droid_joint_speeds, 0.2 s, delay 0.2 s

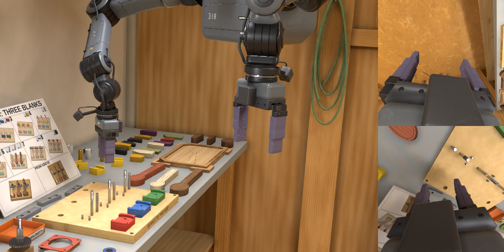R joints 61 63 -107 115 -54 -29 -36, 296 -314 986, 1 0 -100, 19 98 0, 56. L joints -35 111 16 133 -63 -1 142, 317 378 1194, 0 0 -100, 0 -100 0, 94. Torso joints 757. Base. Camera 1069 1159 1456, -58 -78 -22, -81 59 4

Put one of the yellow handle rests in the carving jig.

[-0.11, 0.54, -0.08, -0.17, 0.39, 0.29, -1.29, 0.40, 0.00, 0.00, 0.00, 0.00, 0.00, 0.00, 0.00, 0.00, 0.000, 0.000, 0.000, 0.00]
